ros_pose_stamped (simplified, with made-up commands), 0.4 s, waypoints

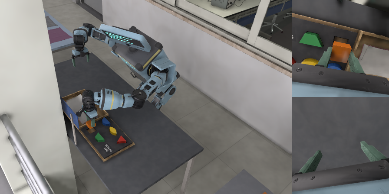R 410 -330 923, 0 1 -100, -100 0 0, 110. L 667 263 886, 0 1 -100, 0 -100 -1, 45. Base. Camera 1217 1393 2153, -51 -57 -64, -78 62 6
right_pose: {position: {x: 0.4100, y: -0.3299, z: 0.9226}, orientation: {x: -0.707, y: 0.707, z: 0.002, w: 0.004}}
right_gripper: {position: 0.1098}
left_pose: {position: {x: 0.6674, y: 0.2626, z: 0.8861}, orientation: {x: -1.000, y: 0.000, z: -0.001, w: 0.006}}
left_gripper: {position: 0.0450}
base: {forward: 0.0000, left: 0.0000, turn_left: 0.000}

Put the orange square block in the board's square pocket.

right_pose: {position: {x: 0.4100, y: -0.3299, z: 0.9225}, orientation: {x: -0.707, y: 0.707, z: 0.002, w: 0.004}}
right_gripper: {position: 0.1100}
left_pose: {position: {x: 0.6697, y: 0.2637, z: 0.8511}, orientation: {x: -1.000, y: 0.000, z: 0.005, w: 0.003}}
left_gripper: {position: 0.0324}
base: {forward: -0.0002, left: 0.0000, turn_left: 0.000}
